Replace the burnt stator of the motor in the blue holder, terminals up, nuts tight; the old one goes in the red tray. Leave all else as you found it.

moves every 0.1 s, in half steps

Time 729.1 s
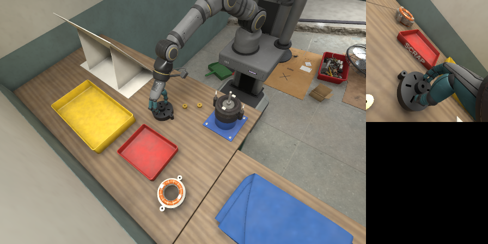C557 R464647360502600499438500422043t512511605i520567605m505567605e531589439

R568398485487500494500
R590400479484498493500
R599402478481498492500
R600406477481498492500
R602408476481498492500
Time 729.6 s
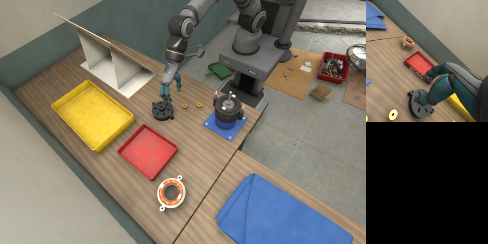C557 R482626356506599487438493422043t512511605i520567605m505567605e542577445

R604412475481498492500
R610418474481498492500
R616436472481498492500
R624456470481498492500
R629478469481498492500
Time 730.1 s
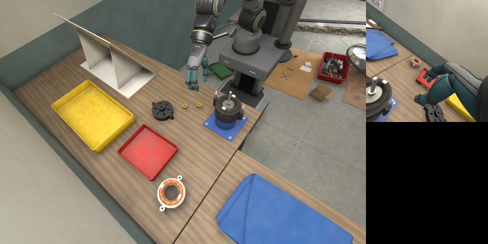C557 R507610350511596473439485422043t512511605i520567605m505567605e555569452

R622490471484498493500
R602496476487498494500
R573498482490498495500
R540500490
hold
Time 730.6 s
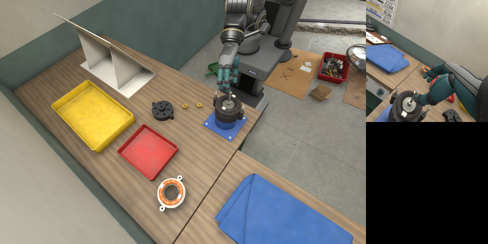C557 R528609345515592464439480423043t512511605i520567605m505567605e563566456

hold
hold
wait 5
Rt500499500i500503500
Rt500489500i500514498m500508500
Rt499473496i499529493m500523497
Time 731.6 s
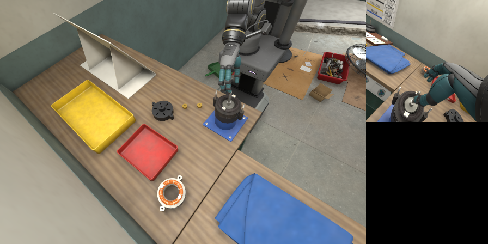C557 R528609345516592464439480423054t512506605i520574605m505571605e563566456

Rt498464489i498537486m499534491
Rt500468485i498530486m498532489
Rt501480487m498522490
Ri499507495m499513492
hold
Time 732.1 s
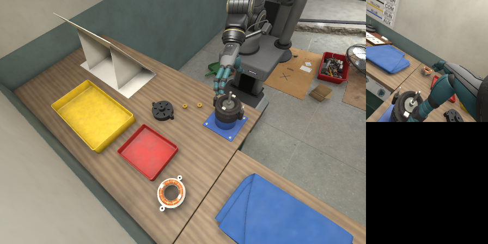C557 R528609345516592464439480423081t512469590i518610590m504609592e563566456

hold
R498528501t500505504i500495505m500493506
R498558501t500510508i500489509m500488509
R498582501t500510508i500498501m500499500
R497582499t501517509i499488505m500495501
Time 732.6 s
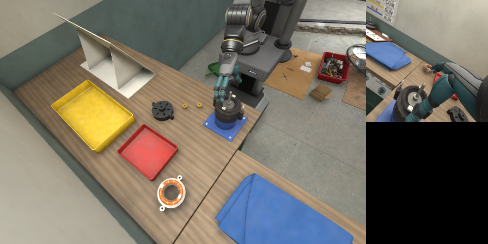C557 R528618345516592464439480423081t512478597i518604595m504604596e563566455

R498574501t500498498i500495503m500496503
R498564501t500496497i500498502m500497503
R498558501t500495497i500501501m500498503
R498554501t500500501i500499501m500498501
R498550501t500503502
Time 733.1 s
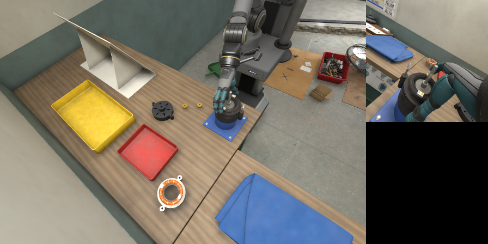C557 R528632345516592464439480423081t513478597i518599598m504599599e560567452

R498544501t500515506i500489504m500493502
R500528500t500501500i500500501m500500501
Rt500506502i500497501m500499500
Rt501516504i500489503m500496501
Rt500497499i500499500m500498501
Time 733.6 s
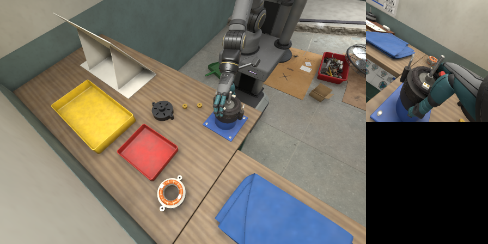C557 R528636345516592464439480423081t513491602i518593600m504595601e559568451

Rt500497500i500504499m500498503
Rt500491497i500505498
Rt500495498m500497503
Rm500495502
Rm500494502
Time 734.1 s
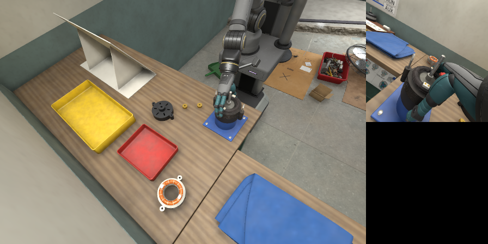C557 R528637345516592464439480423081t513482599i518599598m504591604e559568451

Rm500495501
Rt500509503i500495502m500497500
R498500501t500532506i499481506m500489501
Rt502552501i499468506m500481501
Rt503554494i499466503m500479500
Rt503554492i499465503m500478500
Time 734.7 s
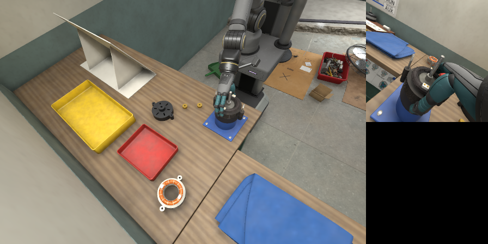C557 R528636345516592464439481423081t513493603i518591601m503587605e559568451

Rt503554492
Rm501478500
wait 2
R500496500
R500490500
R500474500
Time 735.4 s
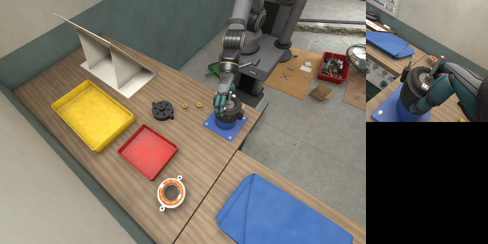C557 R528636345516592465439482423081t512494604i518591601m503587605e559568451

R500458500t504555491
R498436501
R499418503
R499416503
R498426501
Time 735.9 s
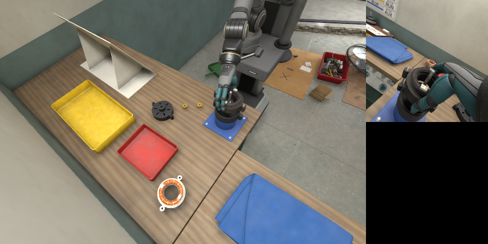C557 R528626345516592464439481423081t510495604i519591602m502588606e561567453

R498420501
R497420502
R497420502
R493428504t505553491i498464502m501476499
R483436510498502501500
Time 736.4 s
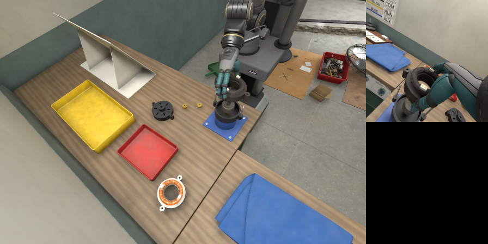C557 R528611345516592464439481423081t511495604i519592601m502589606e563566456

R468446517500504500500
R449464524500508500500
R434478530500510500500
R417490536500512500500
R406494542498512501500
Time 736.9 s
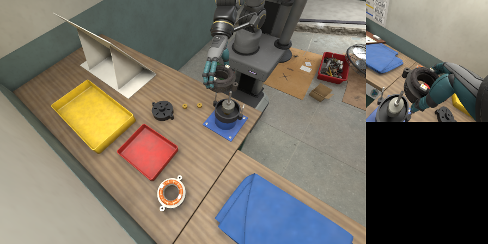C557 R517604349514592464435481427081t511495604i519592601m502589606e562566456

R401494545498514501500
R401496545498514501500
R411494542500514500500
R426494535500510500500t504552491m502476499
R444494527500508500500
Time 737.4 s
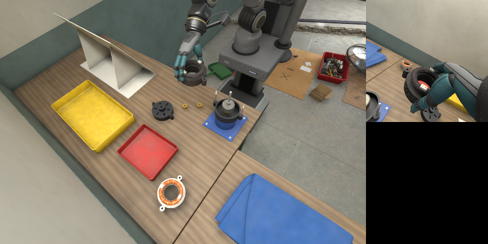C557 R497605357510592462428481433081t510495604i519592601m502589606e557567456

R460494519
R477494512500504500500
hold
hold
hold
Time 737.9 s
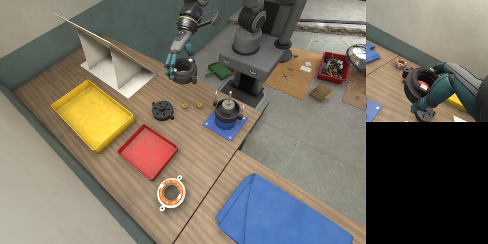C557 R491605359509592462426481435081t510496604i519592601m502589606e556568456

R501494502498500501500
hold
B502502500
B507509500
B515519500
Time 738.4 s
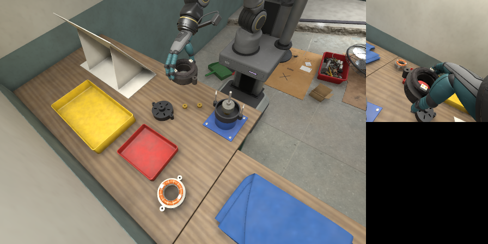C557 R492604358509592462426480435081t510496604i519592601m502589606e556567454

B523530500
B530539500
B536547499
R500494500 B540552499
B542555499
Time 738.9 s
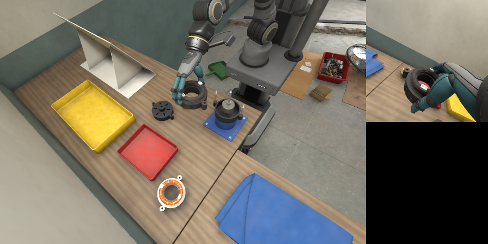C557 R498605331509592462426480435081t510496604i519592601m502589606e562567430

B542555499
Rt504552491i497463502m502475499 B542554499
B539550499
B534544500
B527536500
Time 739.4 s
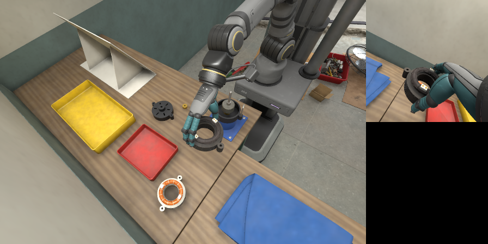C557 R505605300509592462426480435081t510496604i518592601m502589606e569567399

B521527500
B513516499
hold
hold
hold
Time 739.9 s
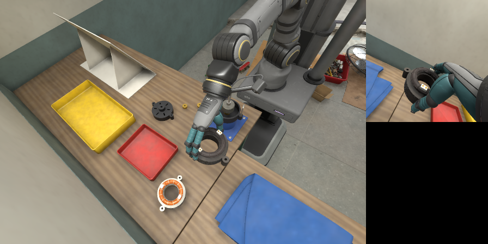C557 R506604294509592462426480436081t510496604i518592601m502589606e571567390

hold
hold
hold
R488502507
R475512513
R452528522
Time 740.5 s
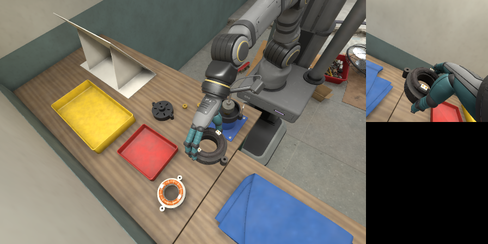C557 R505606295509592462426480436081t510496604i518592601m502589606e571568390

R436540529
R417556536
R404564542
R396570544
R392572546
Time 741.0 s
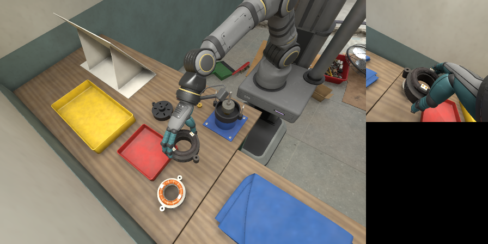C557 R488618301509592462426481435081t510496604i518592601m502589606e560572389

R394572545
R395572547
R398570545t503551491i498462502m503475499
R404566542
R417556536
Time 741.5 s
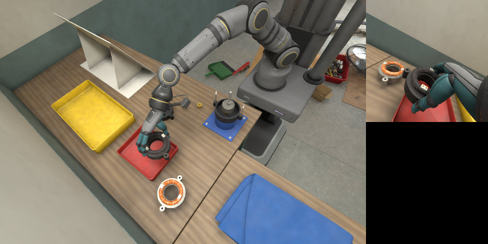C557 R465635310509592462426481435081t509496604i519592601m503589606e543584389

R432544531
R452530522
R470516516
R484504508
hold
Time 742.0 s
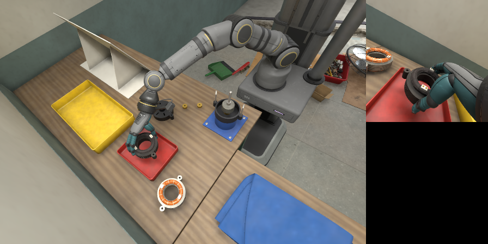C557 R454643315509592462426480436081t508496604i519592601m503589606e536593389

R501494502
Rt506551492m502475499
hold
R500494500500498500500
R492502498499498491500
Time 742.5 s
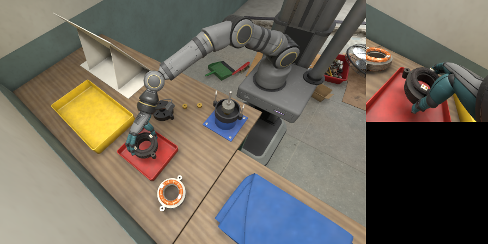C557 R454643315509592462426480436081t509496604i519592601m503589606e535594389

R485512495500500484500
R486526497498500485500
R492536498
R498538501
R499532503
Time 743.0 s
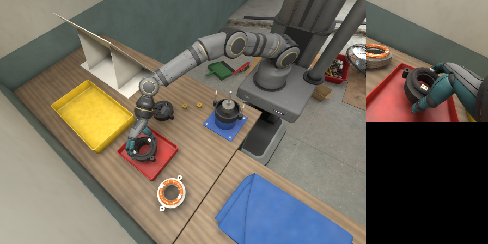C557 R452650314516591462425486435081t509496604i519592601m503589606e531602386

R501522502
R501520502t505540497i498471503m501481500
Rt501514502i499490503m501494501
Rt500499500i500501500m500501500
Rt499498500i500501500
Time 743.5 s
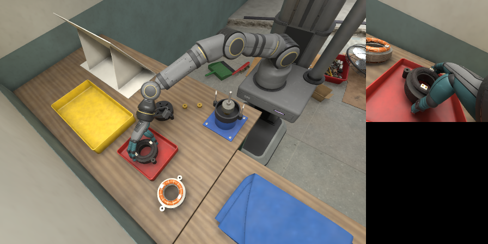C557 R452654314516591461425485435081t509494604i519594601m503591605e531603386

Ri499501499m500501499
Rt500499500i499501499m500502499
Rt500496498i499504496m500505496
Rt503489496i499507495m501505496
Rt503491497i499508495m501503498
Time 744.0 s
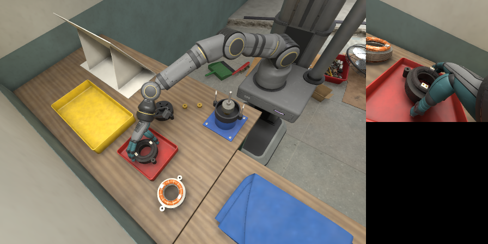C557 R452654314516591461425486435081t509489602i519599597m503595602e531603387

Ri499504498m501500500
Rt502499499i499499501
Ri500496503
Ri500496503
Ri500496503
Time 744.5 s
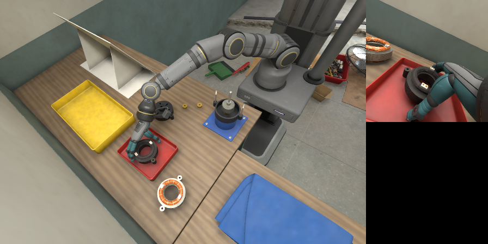C557 R452654314516591461425486435081t513484600i518600597m504596602e531603387

Ri500496503
Ri500496503
Ri500496502
R502500499i500496502
R502492499i500496502
R502474499
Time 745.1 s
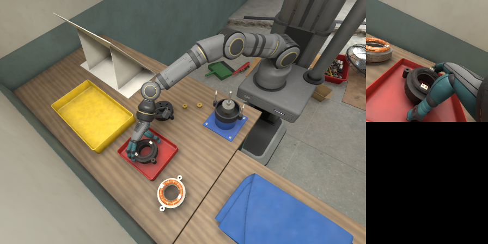C557 R452654314516591461425486435081t513484600i518596600m504596602e531603386

R500454500i500496502
R500438500
R504434495500504500500i500501500
R511436484500510500500
R525452464501518502500t499496498i500505497m500504498
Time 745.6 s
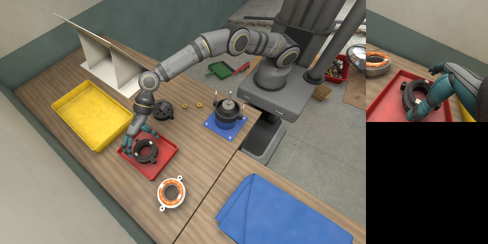C557 R453641312515591461423486438081t513484600i518595601m504596602e533599385

R539472444502526503500i500504497m500504497
R551488425503536505500t500496498
R560498413503542505500
R566500404503546505500
R568500403503548505500
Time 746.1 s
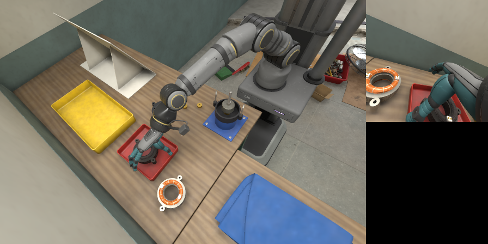C557 R465640295501592460409484461081t513480598i518599598m504599599e546588375

R568498403501548506500
R565496403502548508500
R558496414502542508500
R545496431503532505500
R530498456502520503500
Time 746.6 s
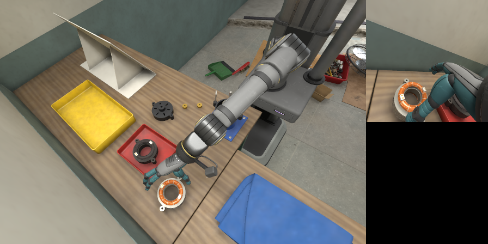C557 R477639278486592463402481490081t513479598i518599598m504600599e565593355

R514500480501510502500
R505500492
hold
hold
hold
R497522502t500502501i500499501
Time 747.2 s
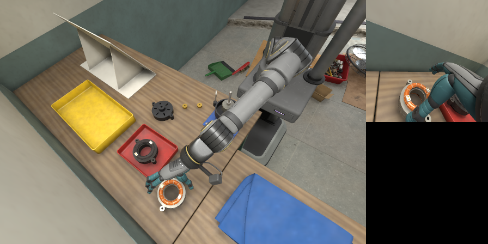C557 R478639276484592464402480492081t513479598i518599598m504600599e566596352

R495544503t500508503i500495502m500498501
R495558503t500503501i500498501m500499500
R497554502500502500500t500499500i500501500m500499501
R499548503
R499546503t500497499
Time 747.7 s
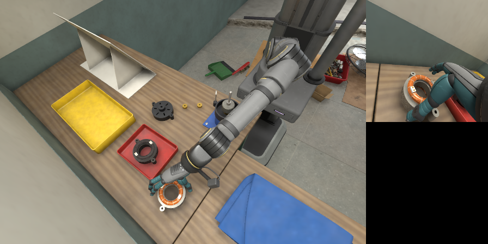C557 R477649276484592464402480493081t513482599i518598599m504598600e567599350

R499542503
R498534501
R498522501
hold
hold
